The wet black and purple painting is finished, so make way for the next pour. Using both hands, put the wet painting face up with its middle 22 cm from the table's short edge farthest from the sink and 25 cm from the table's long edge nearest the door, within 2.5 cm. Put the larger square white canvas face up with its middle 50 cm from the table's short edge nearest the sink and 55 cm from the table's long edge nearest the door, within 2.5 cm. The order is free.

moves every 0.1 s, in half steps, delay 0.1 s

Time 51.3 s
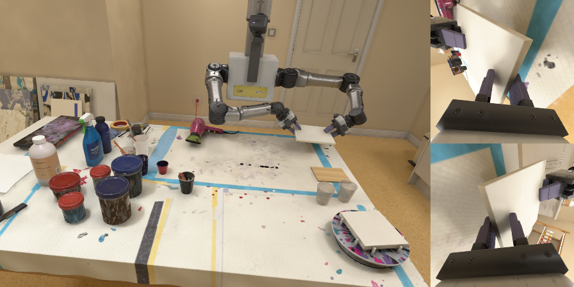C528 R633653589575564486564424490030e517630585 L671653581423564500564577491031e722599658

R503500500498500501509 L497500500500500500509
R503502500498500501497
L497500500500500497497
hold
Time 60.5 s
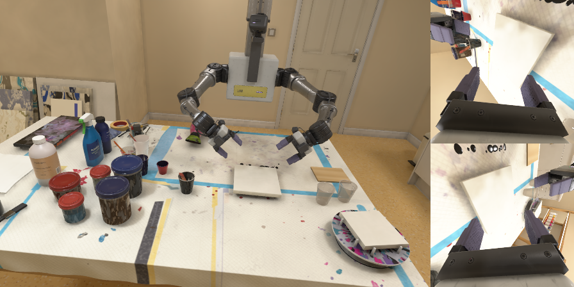C528 R536641503576565490564424495080e478614587 L588640497423564495564577495080e654605575

hold
hold
hold
hold
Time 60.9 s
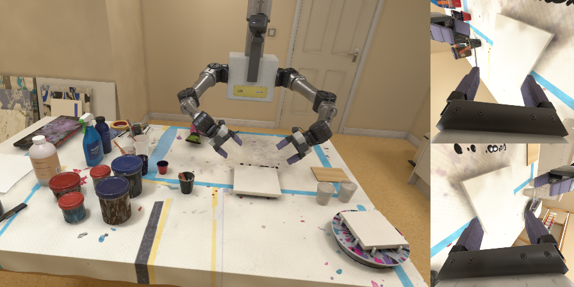C528 R536641503576565490564424495080e478614587 L588640497423564495564577495080e654605575

done
